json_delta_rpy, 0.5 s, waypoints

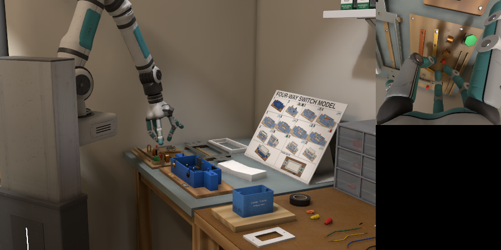R 445 -107 82, 12 -16 -98, -19 97 -18, 22, tips 0 -19 146, 113 -36 129, 11 15 146, -11 15 146, -111 -36 131. Base. Camera -1103 -1153 521, 84 51 -20, 52 -86 -1

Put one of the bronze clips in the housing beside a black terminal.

{"arm": {"position": {"x": 57.1, "y": 115.5, "z": -11.2}, "rotation": {"roll": -1.1, "pitch": 1.0, "yaw": 9.1}, "thumb": {"thumb_x": 0.0, "thumb_y": 0.3, "thumb_z": 0.0}, "index": {"index_x": -0.1, "index_y": 0.1, "index_z": 0.1}, "middle": {"middle_x": -0.3, "middle_y": -0.3, "middle_z": 0.0}, "ring": {"ring_x": -0.2, "ring_y": -0.4, "ring_z": 0.0}, "little": {"little_x": -1.7, "little_y": -0.6, "little_z": -1.7}}, "base": {"forward": -0.1, "left": -0.1, "turn_left": 0.0}}
